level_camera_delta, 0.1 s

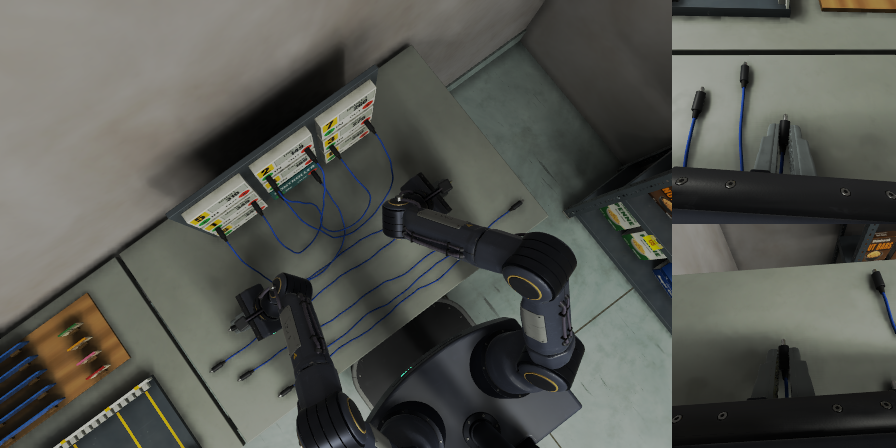R 236 1227 241, 56 71 43, 62 0 -79, 11. L -247 1226 -84, -62 71 -35, -49 0 87, 10. Base. Camera 1260, -2 99 12, 100 2 0

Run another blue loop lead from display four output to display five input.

R489462493499487498490 L505454502500513500490 B500500500
